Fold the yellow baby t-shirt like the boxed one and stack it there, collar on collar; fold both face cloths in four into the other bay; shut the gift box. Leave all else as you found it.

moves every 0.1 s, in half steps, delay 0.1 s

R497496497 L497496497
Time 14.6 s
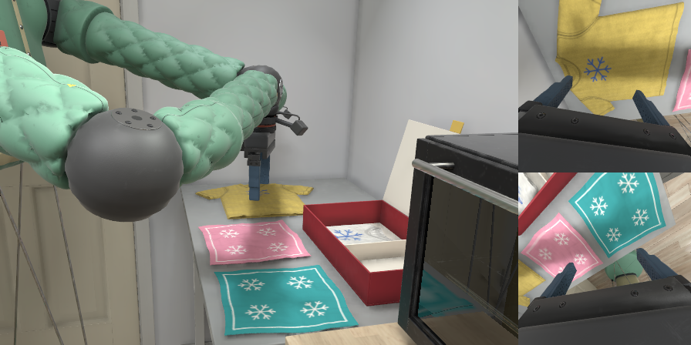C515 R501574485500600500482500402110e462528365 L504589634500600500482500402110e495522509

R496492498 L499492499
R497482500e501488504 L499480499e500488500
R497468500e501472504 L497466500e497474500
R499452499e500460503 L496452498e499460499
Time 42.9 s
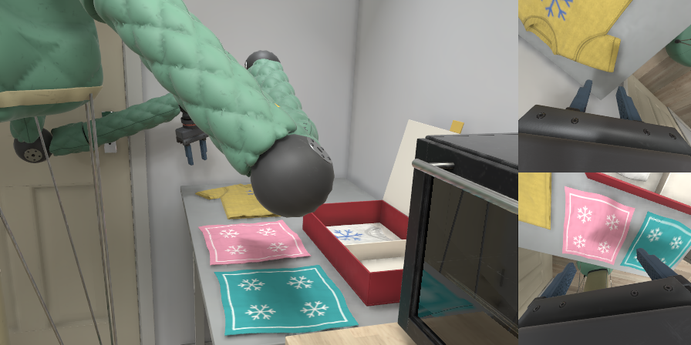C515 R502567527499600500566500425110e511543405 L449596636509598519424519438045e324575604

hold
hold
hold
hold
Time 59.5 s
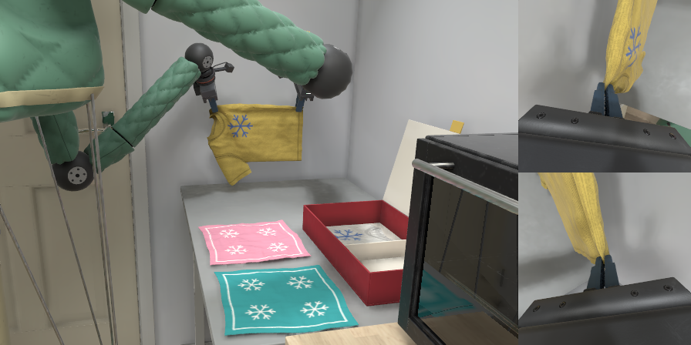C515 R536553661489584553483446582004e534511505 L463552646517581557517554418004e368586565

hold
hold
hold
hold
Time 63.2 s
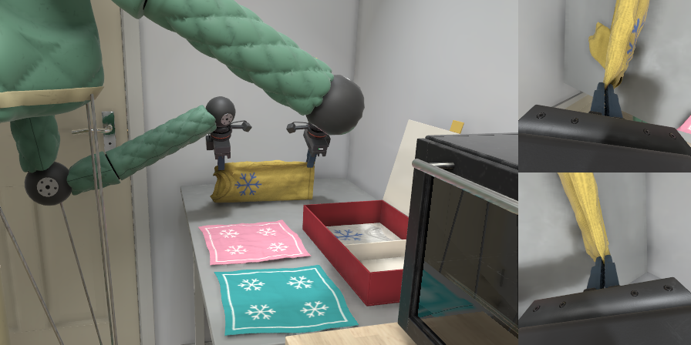C515 R544596623491589544482455587004e535526475 L471596608496589546518545413004e361588540

R503528472496500499500 L503530472494498503500
R503528472 L503528472494498503500e507500507
R502526473496500499500 L502528473e504500513
R502526476496500499500 L500528477494498503500
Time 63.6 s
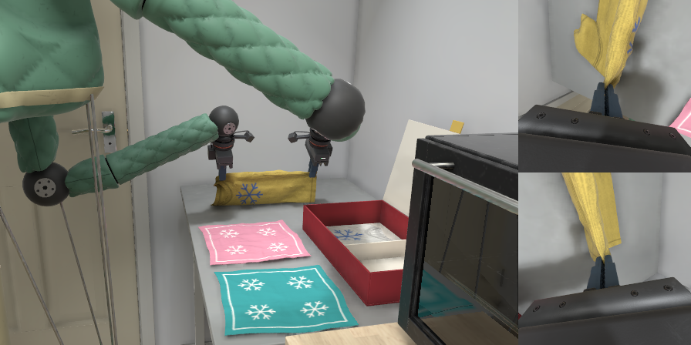C515 R546603617491590542482457589004e535527471 L473602602494590543518543412004e361588539

R502526476496500499500 L502528476494498503500
R503528475496500499500e497504500 L503526475494498503500e510498510
R502526476496500499500e499502501 L503526475496498501500e507500513
R500524477496500499500 L502524479496498501500
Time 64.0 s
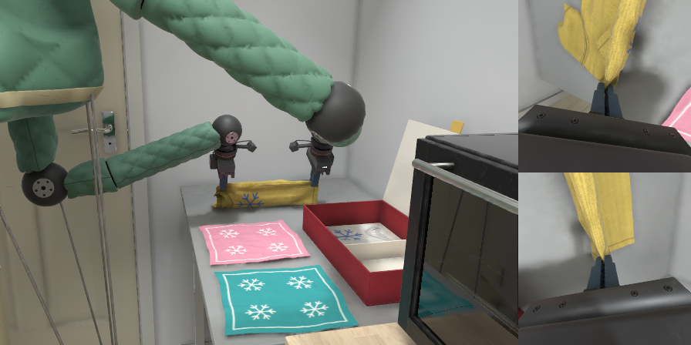C515 R547610612492592539481460590004e534528469 L474609597491592539519540410004e361588539

R500524477496500499500 L502526476494498503500
R503520477 L502522476e510498510
R502518476497500500500 L502520476496500501500e508500514
R502518476497500500500 L502518479496500501500
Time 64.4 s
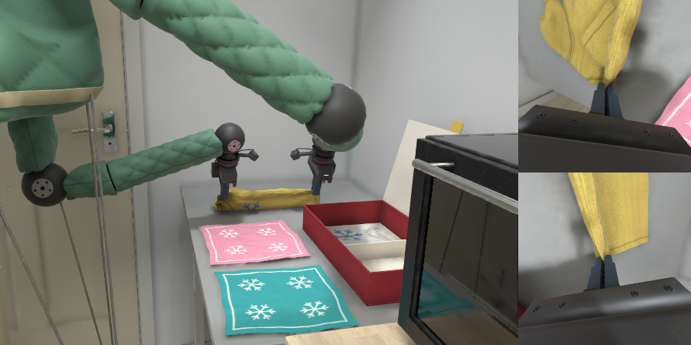C515 R548615607492592537481462591004e534529466 L475614592489592536519538409004e360588538

R503516475496500499500 L503518475496498501500
R505516470 L503518472e511498509
R503516469497500500500 L503516472496500501500e510498513
R502518470497500500500 L502516473496500501500e513498504
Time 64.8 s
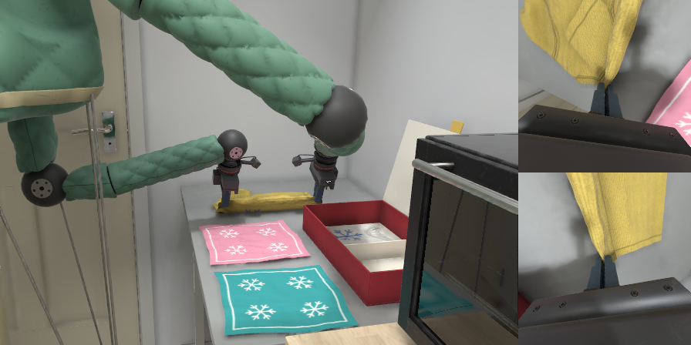C515 R549619601493593535481464591004e534529462 L476619586488593534519536409004e361588538

R502514476 L503514472e513498507
R502510476499500499500 L503512475499500501500e511500512
R502508479 L502510479
R500506483499500499500 L500508483497498500500
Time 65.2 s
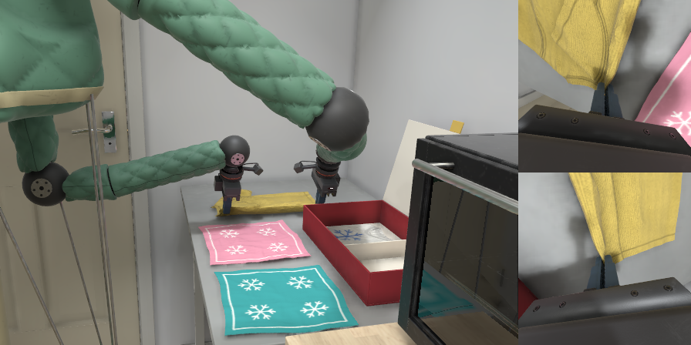C515 R550623595493594534481465592004e534530459 L477622580487594533519535408004e361588538

R500502489 L499504487
R499500493
hold
L497498500
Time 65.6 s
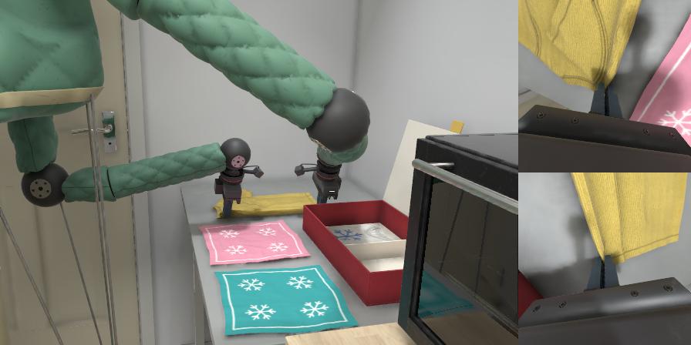C515 R550623594493594534481465592004e534530458 L477623579487594532520534408004e361588537

hold
R499496501500500500522 L497498500500500500522
hold
hold
hold
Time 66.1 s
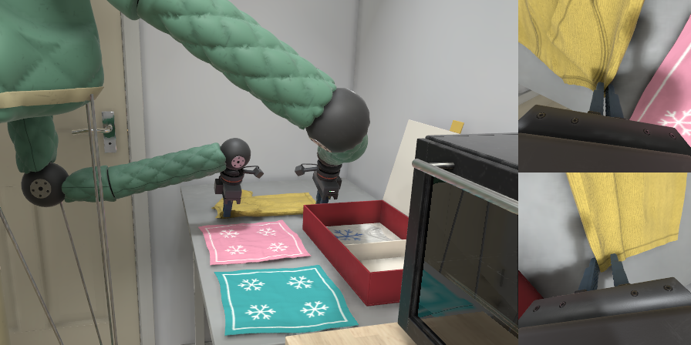C515 R550623594493594534481465592026e534530458 L477623579486594532519534408026e361588537

hold
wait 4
R497496497 L500496497
R497494494 L500494494
R499490490 L499492490e511498512
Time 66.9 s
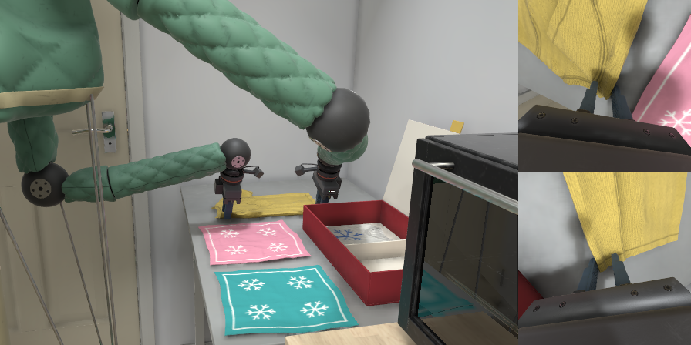C515 R550623594493594534481465592026e534530457 L477623579486594532519534408026e361588537

R500488489 L499490487e509500521
R500486489 L499488490
R499484493 L499486493
R499476496 L500478494
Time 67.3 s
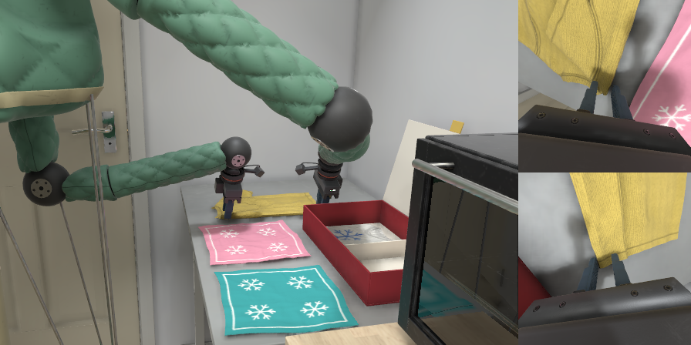C515 R551621592493594534481465592026e535529455 L478621577486594532519534408026e361588539

R497472500 L501472499
R497462500 L500466500
R496458501 L499464501
R497470503 L499472501
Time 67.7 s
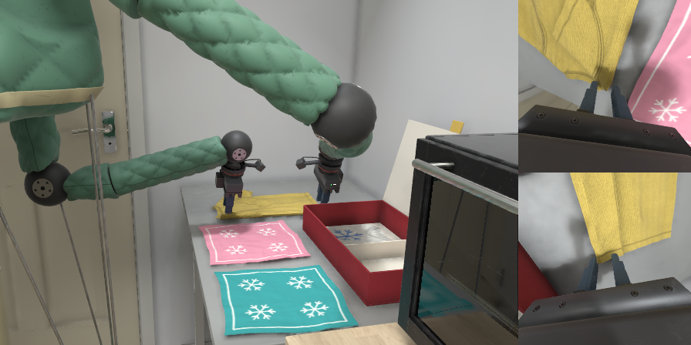C515 R551614592493594534481465592026e536526453 L478614576487594532520534408026e363588539

R499488501
R497496500
hold
L497496503
R494494508496500499500 L498494513499500499500
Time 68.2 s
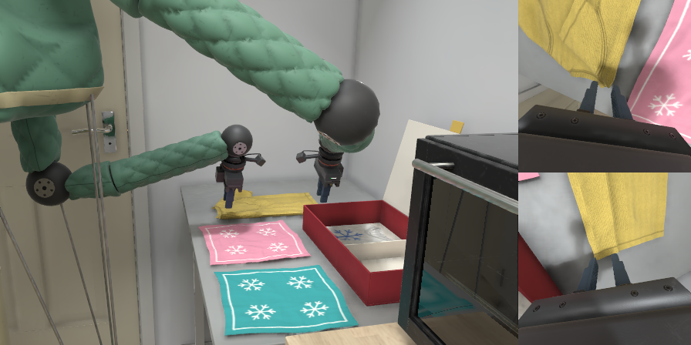C515 R551613592493594534481465592026e537526453 L478613576486594532519534408026e363588539

R493492518493500498500 L497490525496502499500
R491488531493500498500 L498488538493502496500
R491488537493500498500 L499486548492500494500
R489486541490500498500 L499486557492500494500
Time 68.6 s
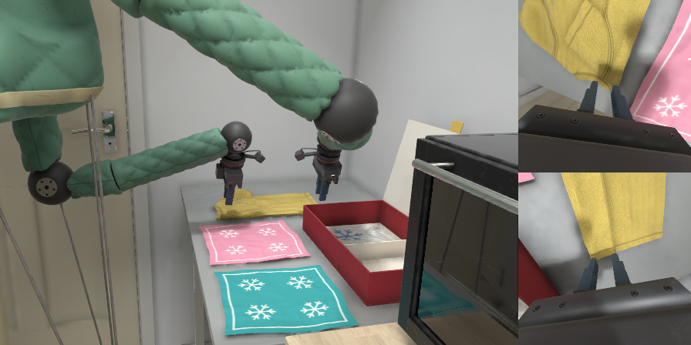C515 R550612596494595530481469593026e537525461 L478611583489595529519531407026e364588542

R488488542489500497500 L499486559490502493500
R489488544489500497500 L500486561490502493500
R489486546489500497500 L502486562490500493500
R489490541489500497500 L500490561492500494500
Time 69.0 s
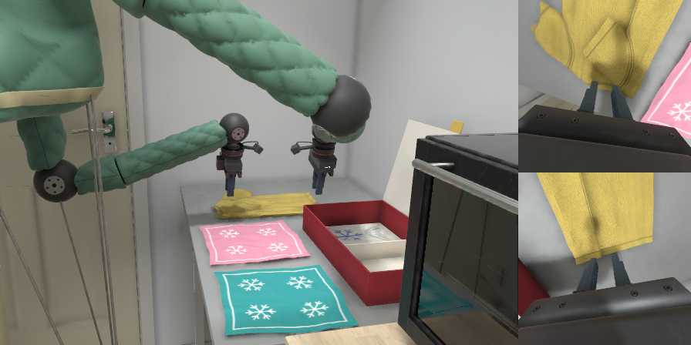C515 R548610606495597522481477595026e536524473 L479609595493597522520523405026e366587548

R489494541492500497500 L499494559492502494500
R489496538492500497500 L500496558490502496500
R489500538490500498500 L502500557492500497500
R491502539490500498500 L502504559492500497500
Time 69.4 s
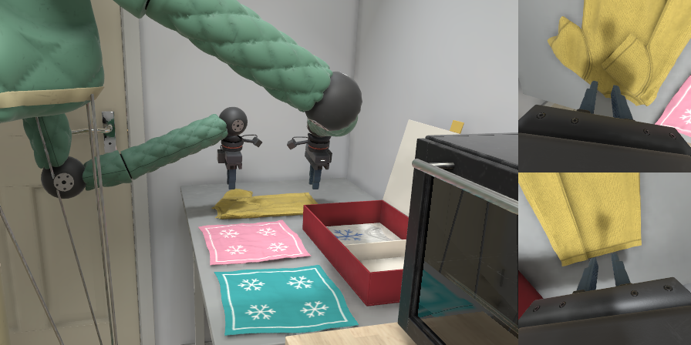C515 R546610615497599514480485597026e534524485 L480608609497599514520515403026e368587555

R489504541492500497500 L502508565490500498500
R489506541490500496500e476494576 L503510564490500498500
R489510538489500497500e473494582 L503512564492500497500
R489508538490500498500 L503512561492500497500
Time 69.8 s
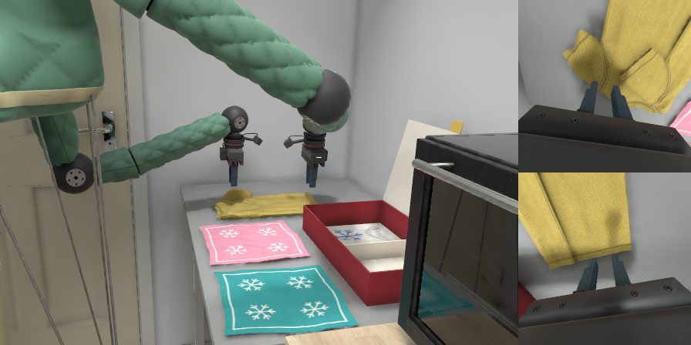C515 R545612623498600508480492598026e530522499 L481611622498600508520508402026e372585563

R491508534493500498500 L502512557492500497500
R491508531494500497500 L503510552493500498500
R492508524494500497500 L501512544494500497500
R493506518496500499500 L502508531496500499500
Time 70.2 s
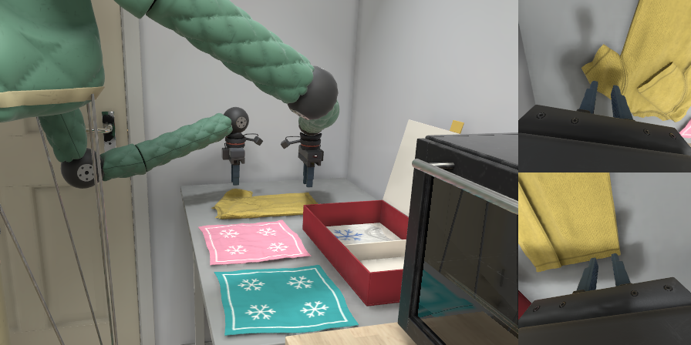C515 R543614630499600502480498598026e525522509 L482614634499600502520502402026e375583569

R496502513496500499500 L500506520497500500500
R497498506 L500500511
hold
R499496499
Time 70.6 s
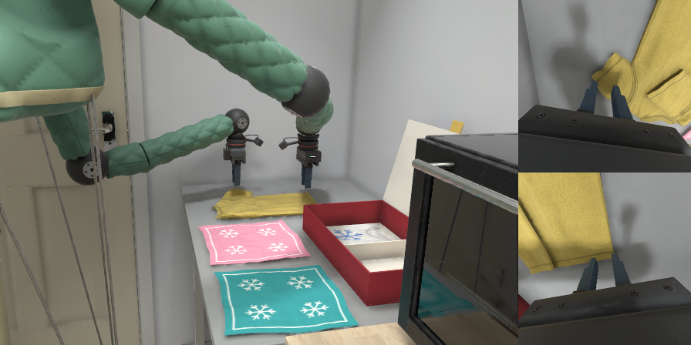C515 R543615633500600500480500598026e524522513 L482615638500600500520500402026e376583571

hold
hold
hold
R497504500 L497504500
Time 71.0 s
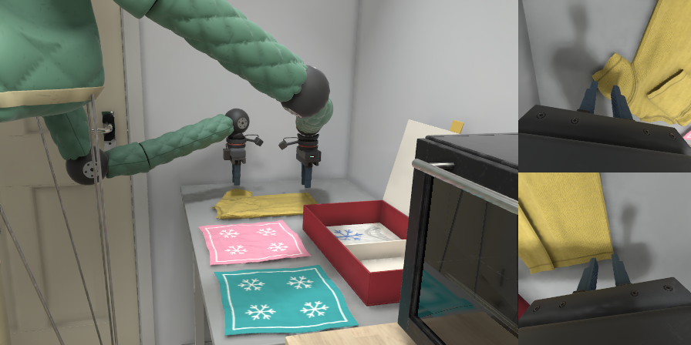C515 R543615633500600500480500598026e524522513 L482615638500600500520500402026e376583571

R496512499 L497514500
R494522500 L497522500
R496526499 L499526499
R494528500 L499528499
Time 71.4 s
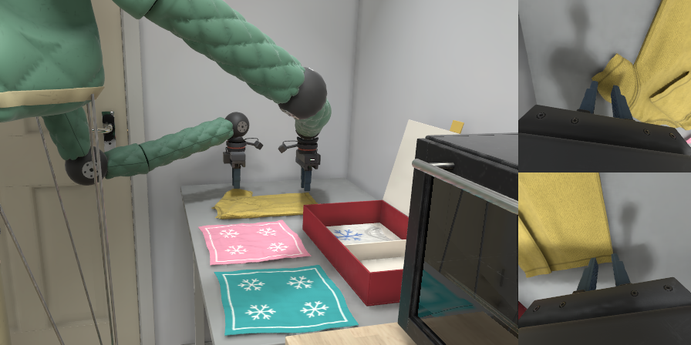C515 R542620633500600500480500598026e522524514 L482620638500600500520500402026e375583571

R494528500 L497528500
R494522500 L497522500
R497514500 L497514500
L499506499
